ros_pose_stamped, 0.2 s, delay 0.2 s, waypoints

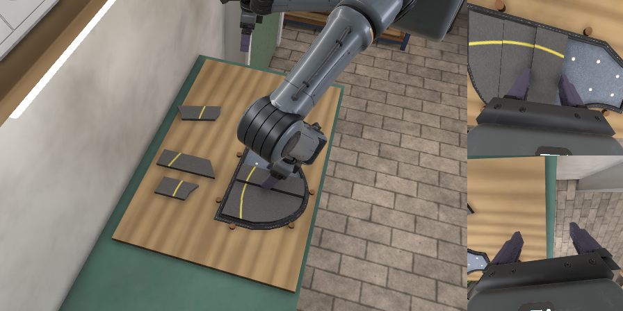R 502 -92 136, 3 3 -100, 40 -92 -2, 94. L 182 321 48, 34 8 -94, 24 -97 0, 57. Base. Camera -109 1064 1111, 31 -55 -78, -86 -51 3
right_pose: {position: {x: 0.5022, y: -0.0917, z: 0.1356}, orientation: {x: -0.979, y: -0.204, z: -0.020, w: 0.012}}
right_gripper: {position: 0.0940}
left_pose: {position: {x: 0.1821, y: 0.3212, z: 0.0484}, orientation: {x: -0.977, y: -0.120, z: -0.175, w: 0.019}}
left_gripper: {position: 0.0570}
base: {forward: 0.0000, left: 0.0000, turn_left: 0.000}

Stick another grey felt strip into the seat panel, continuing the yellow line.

right_pose: {position: {x: 0.5024, y: -0.0920, z: 0.1356}, orientation: {x: -0.979, y: -0.204, z: -0.020, w: 0.012}}
left_pose: {position: {x: 0.1813, y: 0.3231, z: 0.0433}, orientation: {x: -0.977, y: -0.122, z: -0.172, w: 0.032}}
left_gripper: {position: 0.0470}
base: {forward: -0.0001, left: 0.0001, turn_left: 0.000}
